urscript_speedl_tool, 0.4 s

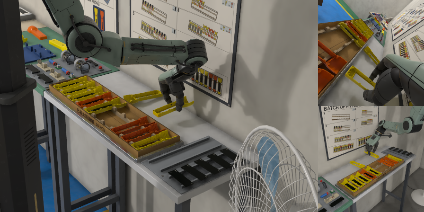R 71 816 1592, 15 98 10, -57 0 82, 16, tips 19 31 148, 21 79 150, 8 53 81, -13 49 72. Base. Camera 870, 1 46 89, 100 -2 0

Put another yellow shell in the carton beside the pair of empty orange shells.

speedl(in_tool([0.193, 0.064, -0.080, -0.01, 0.09, -0.06]), a=5)
rq_move(253)
set_thumb([0.000, 0.000, 0.000])
set_index([-0.001, -0.003, 0.000])
set_middle([0.000, 0.000, -0.007])
set_ring([0.000, 0.002, -0.007])
set_base([0.000, 0.000, 0.000])
